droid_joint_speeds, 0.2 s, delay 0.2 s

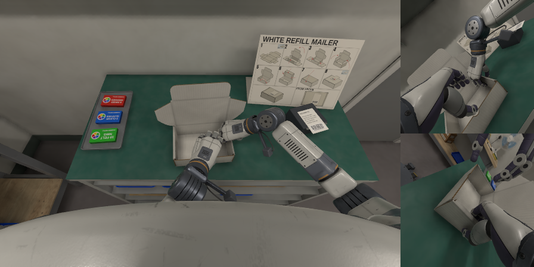R joints 17 34 -37 101 64 -64 -70, 463 -118 834, 27 2 -96, -10 100 0, 6, tips 14 37 122, 19 58 124, 3 58 125, -12 59 120, -28 58 109. L joints -17 4 -46 128 -33 -54 20, 366 -43 933, 41 -11 -90, -82 38 -42, 58, tips 15 -11 124, 21 -83 125, 4 -84 125, -13 -84 122, -28 -86 109. Torso joints 790. Base. Head 0 60. Camera 115 1 1485, 50 0 -86, 0 -100 0

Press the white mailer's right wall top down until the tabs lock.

[-0.01, 0.00, 0.00, 0.00, -0.01, 0.01, -0.01, 1.00, 0.000, 0.000, 0.000, 0.000, 0.000, 0.000, 0.000, 0.000, 0.000, 0.000, 0.000, 0.000, 0.000, 0.000, 0.000, 0.21, -0.16, -0.36, -0.58, -0.77, -0.27, 0.88, 0.39, 0.000, 0.000, 0.000, 0.000, 0.000, 0.000, 0.000, 0.000, 0.000, 0.000, 0.000, 0.000, 0.000, 0.000, 0.000, 0.005, 0.000, 0.000, 0.00, 0.00, 0.00]
